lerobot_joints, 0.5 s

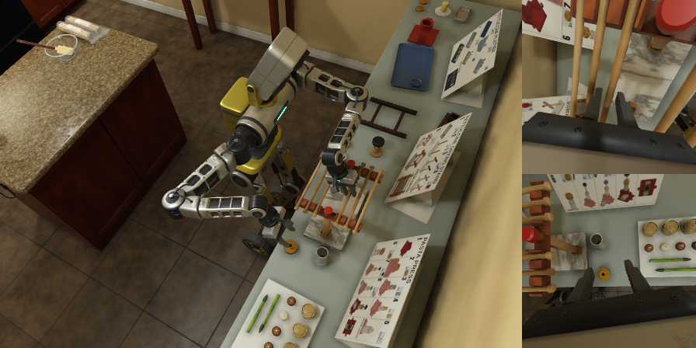R joints 90 108 -81 133 -91 70 17, 338 -389 263, 45 8 -89, 17 -98 0, 55. L joints 91 -5 -90 83 -113 90 0, 457 -110 230, 41 1 -91, -91 -3 -41, 25. Torso joints 458. Base. Camera 633 -856 1572, -33 42 -84, 87 49 -10
{"right_j1.pos": 89.8, "right_j2.pos": 107.8, "right_j3.pos": -81.2, "right_j4.pos": 133.0, "right_j5.pos": -91.4, "right_j6.pos": 70.0, "right_j7.pos": 16.6, "right_grip.pos": 50, "left_j1.pos": 91.5, "left_j2.pos": -5.3, "left_j3.pos": -89.8, "left_j4.pos": 83.1, "left_j5.pos": -112.5, "left_j6.pos": 90.4, "left_j7.pos": 0.0, "left_grip.pos": 23, "t1.pos": 457.7, "forward.pos": 0.0, "left.pos": 0.0, "turn_left.pos": 0.0}

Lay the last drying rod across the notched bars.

{"right_j1.pos": 89.9, "right_j2.pos": 107.7, "right_j3.pos": -81.2, "right_j4.pos": 133.0, "right_j5.pos": -91.4, "right_j6.pos": 70.1, "right_j7.pos": 16.6, "right_grip.pos": 50, "left_j1.pos": 98.1, "left_j2.pos": 0.9, "left_j3.pos": -82.9, "left_j4.pos": 93.4, "left_j5.pos": -105.5, "left_j6.pos": 98.2, "left_j7.pos": 2.1, "left_grip.pos": 23, "t1.pos": 457.7, "forward.pos": 0.0, "left.pos": 0.0, "turn_left.pos": 0.0}
